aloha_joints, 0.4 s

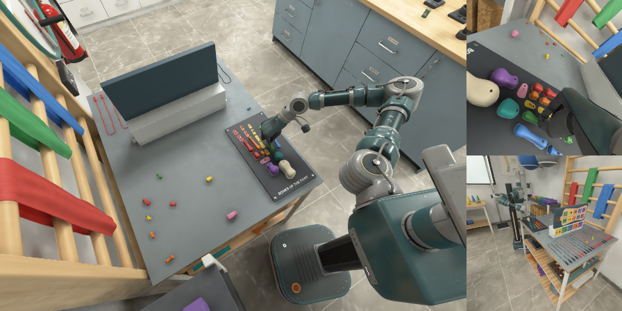R joints 90 140 -111 118 107 -41 -45, 190 -489 835, 1 0 -100, 99 16 1, 0, tips 14 41 124, 17 47 124, 6 44 69, -10 40 61, -21 39 55. Torso joints 641. Base. Camera 427 19 1692, -7 -48 -88, -98 18 -2
[1.576, 2.440, -1.944, 2.059, 1.859, -0.710, -0.782, 0.00, 0.014, 0.041, 0.124, 0.017, 0.047, 0.124, 0.006, 0.044, 0.069, -0.010, 0.040, 0.061, -0.021, 0.039, 0.055, 0.641, 0.000, 0.000, 0.000]

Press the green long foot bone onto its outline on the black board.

[1.549, 2.436, -1.886, 2.082, 1.873, -0.742, -0.758, 0.00, 0.016, 0.045, 0.122, 0.017, 0.046, 0.124, 0.006, 0.043, 0.068, -0.010, 0.041, 0.061, -0.021, 0.039, 0.056, 0.640, 0.000, 0.000, 0.001]
